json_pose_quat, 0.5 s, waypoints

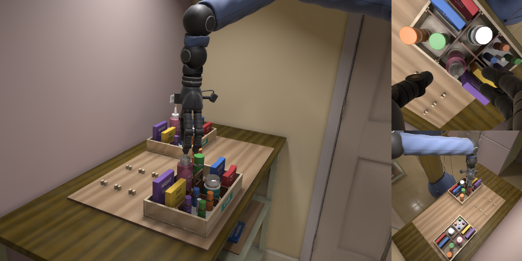R 726 -123 210, 1 4 -100, -63 77 2, 78, tips 0 -51 176, 15 50 178, -15 50 178. Base. Camera 330 689 568, 39 -86 -34, -90 -43 5
{"arm": {"position": [0.726, -0.123, 0.210], "rotation": [0.013, -0.336, 0.941, 0.016], "gripper": 0.078, "thumb": [0.000, -0.051, 0.176], "index": [0.015, 0.050, 0.178], "middle": [-0.015, 0.050, 0.178]}, "base": [0.000, 0.000, 0.000]}

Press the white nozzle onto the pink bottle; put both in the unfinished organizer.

{"arm": {"position": [0.670, -0.116, 0.303], "rotation": [0.004, -0.336, 0.942, 0.008], "gripper": 0.079, "thumb": [0.000, -0.052, 0.176], "index": [0.015, 0.051, 0.177]}}
